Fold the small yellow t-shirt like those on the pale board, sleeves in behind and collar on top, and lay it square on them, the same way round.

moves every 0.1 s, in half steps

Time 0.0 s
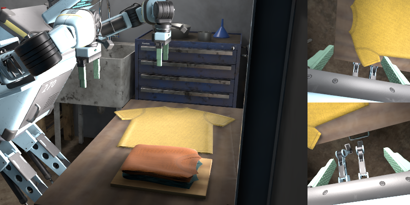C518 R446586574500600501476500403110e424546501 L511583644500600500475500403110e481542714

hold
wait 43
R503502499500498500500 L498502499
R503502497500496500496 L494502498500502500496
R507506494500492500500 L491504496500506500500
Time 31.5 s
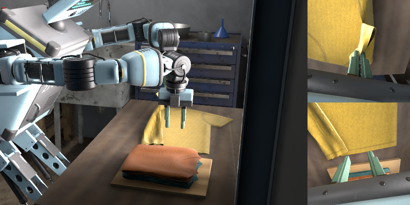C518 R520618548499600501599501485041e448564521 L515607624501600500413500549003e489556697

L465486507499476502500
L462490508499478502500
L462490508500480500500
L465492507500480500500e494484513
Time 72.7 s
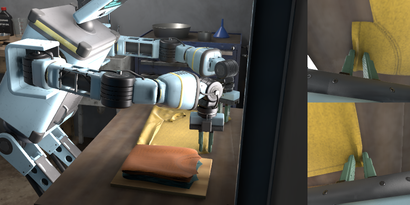C518 R547637543500600500599500484019e476574512 L573637613500600500424500565020e520574668

R496504500 L498506506
R496506500500500500496 L496506505500500500496
R493506501 L495506507
R490504502500500500494 L492506508499500502494
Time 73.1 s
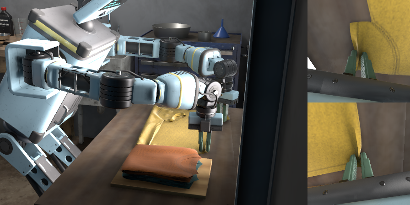C518 R545637543501600500599499484012e476574511 L572637613501600500424501565012e520574670

R493504501499500502494 L495506507501500503494
R498506499
L499506502
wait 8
R500504500
hold
hold
R500506500
hold
hold
hold
hold
hold
hold
hold
R500504500
hold
hold
R500506500
hold
hold
hold
hold
L499508502
hold
L499506502
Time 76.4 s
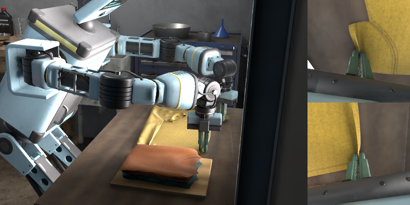C518 R545637543500600500599500484005e475574511 L572637614500600500424500565005e520574671

hold
hold
hold
R500504500
hold
hold
R500506500
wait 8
R500504500
hold
R500506500
hold
hold
hold
hold
R498504499 L499504502
R498502499 L499502502
R497500501 L497498501
R497496501 L497492503
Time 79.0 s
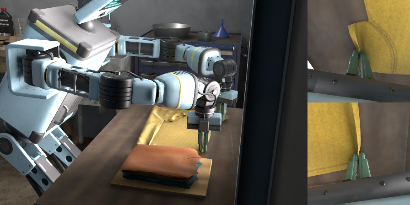C518 R544637543500600500599500484005e475574510 L571636614500600500424500565005e520574671

R496492500 L495484502500498500500
R496488500 L493480501
R496486500 L488476502500496500500
R493486501 L486474503500496500500
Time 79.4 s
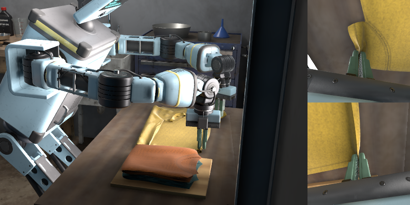C518 R543634543500600500599500484005e475572509 L569631614500600500422500563005e520572674

R490486502503500499500 L483474504500496500500
R488484502 L481474505500494500500
R488486502 L479474504500492500500
R488488502 L477476503500492500500
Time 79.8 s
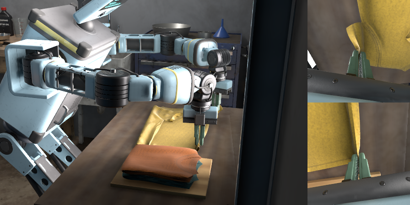C518 R541631544500600501599500484005e473571507 L565626615500600500419500559005e521569678

R486490503 L472478503500492500500
R484490502499500497500 L470476504500492500500
R484492502498500495500 L467476506498490499500e499482528
R481492503498500495500 L465478507499488497500e497482533
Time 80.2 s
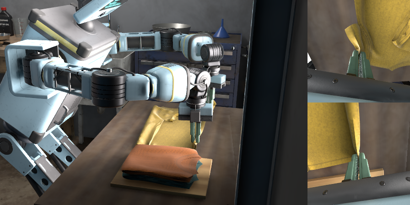C518 R537629544503600500599497484005e470570504 L558620616501600499415502553005e520566684

R481492505499500493500 L460482507497488497500e497484532
R481492503499500491500 L458482506497488497500
R481494503499500491500 L457484508497486497500
R481498503499500493500 L457488508498484495500
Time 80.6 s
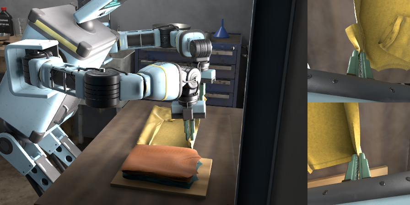C518 R533627545510600499598490484005e466569500 L549617618505600498410506544005e519563691

R481496505499500493500 L460492507498484495500
R481498505499500491500 L463496506498486495500
R483500504499500491500 L463500506496484494500
R484502502499500491500 L465504507496484494500
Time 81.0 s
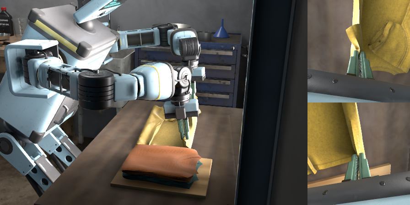C518 R529627545516599498597484484005e463569496 L540616619511599496406511533005e519562696

R483504504498500490500 L465508507497482492500
R483506504498500490500e486496487 L463510506498480490500
R485506504499500491500 L463512506498482490500e497494512
R486504503498500488500 L465514507498482490500
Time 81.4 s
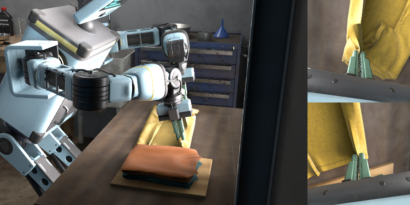C518 R526628546524597497596476485005e460569493 L532618621519598496404519519005e518562700

R486506503498500488500 L467514506498480488500
R486508503498500490500 L470516504498480488500
R488508503498500490500 L472518505500482489500
R488508503498500488500 L472520505500482489500
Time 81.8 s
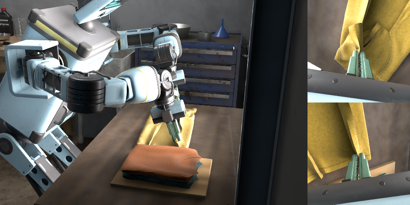C518 R523630547532595495593468485005e457570491 L526622622528596499404528505005e518563699

R488508502498500488500 L472522503502482490500
R488510502498500488500 L475522502502482490500
R490512502498500488500 L479524504504484491500
R490510502500500489500 L481524505504486491500
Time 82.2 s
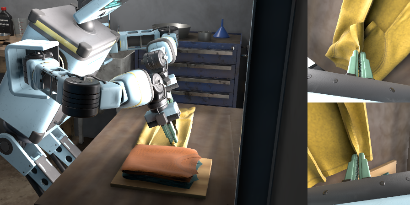C518 R521632547540591494590459485005e454572489 L520627622534594505406535493005e519565695

R493508501499500491500 L483522504504488491500
R495508502499500493500 L487520501505490493500
R496508500499500493500 L490516502504492495500
R496506500 L493512501503494497500
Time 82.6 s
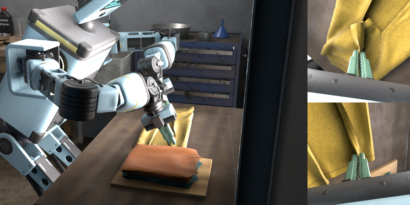C518 R519634547545589493588454486005e452573488 L518631623538592511409540488005e520567690

R497504501499500497500 L495508502501496498500
R500502500499500497500 L497506501501498498500e501496494
hold
hold
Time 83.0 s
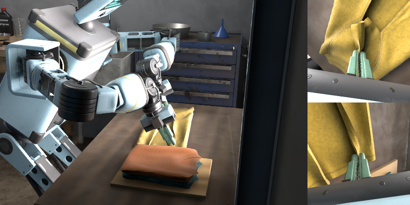C518 R519634547546588493587453486005e452574487 L517632623539591512410541487005e520567688

hold
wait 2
L496500500500498500500
L490498502
L490498502500498500500
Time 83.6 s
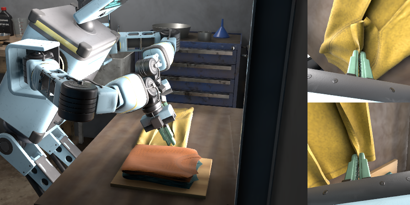C518 R519634547546588493587453486005e452574487 L516632623539591512410541486005e520567688

R500498500 L492498503500496500500
L493498501500496500500
L495498502500496500503
R497500501 L497498501
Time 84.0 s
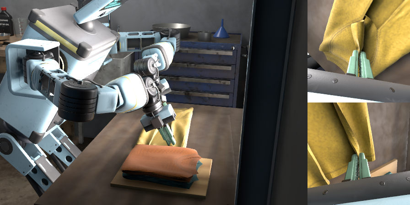C518 R519634547546588493587453486005e452574487 L515632624539591513410541483005e520567687

R497498501501500503505 L500498500497496501512
R500498500500500504500 L501498498497496503500
R500498500501500507511 L502498496498496506514
R500498500502500510500 L502498496498496506500
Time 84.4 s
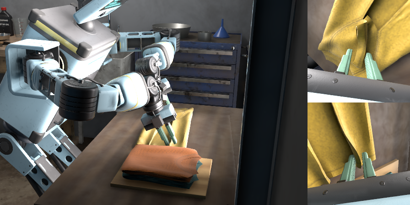C518 R519633547542590494589457485017e452573488 L515631623536593513410538480031e520567688

R498498499502500512505 L502498496497494507509
R497500501502500512500 L502498496497494507500
R497500501502500512500 L501498494496496509500
R497500501502500512500 L501500494495496511500
